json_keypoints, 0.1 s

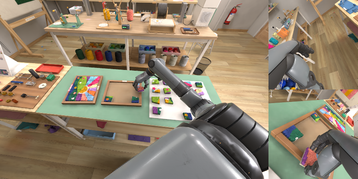R 515 -340 50, -1 0 -100, 42 91 0, 43, tips 17 17 123, 26 78 125, 6 77 124, -13 40 62. L 483 477 308, 0 1 -100, -39 -92 0, 96, tips 17 13 122, 29 -106 123, 6 -107 125, -18 -107 121. Base. Head -31 50. Camera 116 -40 632, 54 -33 -77, -52 -85 0
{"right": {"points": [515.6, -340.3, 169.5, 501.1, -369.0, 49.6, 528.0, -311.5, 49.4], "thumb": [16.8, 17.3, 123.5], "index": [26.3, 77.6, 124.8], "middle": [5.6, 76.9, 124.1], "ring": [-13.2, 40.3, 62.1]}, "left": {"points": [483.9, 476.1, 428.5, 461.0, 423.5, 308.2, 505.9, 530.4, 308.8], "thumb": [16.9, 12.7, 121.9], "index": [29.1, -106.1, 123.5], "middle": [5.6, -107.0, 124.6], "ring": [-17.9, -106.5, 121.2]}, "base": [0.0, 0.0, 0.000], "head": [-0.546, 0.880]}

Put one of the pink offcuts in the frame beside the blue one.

{"right": {"points": [516.0, -339.9, 184.0, 504.5, -362.0, 64.1, 525.3, -317.5, 64.0], "thumb": [17.4, 26.0, 122.3], "index": [25.5, 71.8, 124.3], "middle": [5.6, 71.6, 123.1], "ring": [-13.2, 40.3, 60.2]}, "left": {"points": [483.8, 476.3, 428.5, 460.9, 423.6, 308.2, 505.8, 530.6, 308.7], "ring": [-18.0, -107.0, 121.0]}}
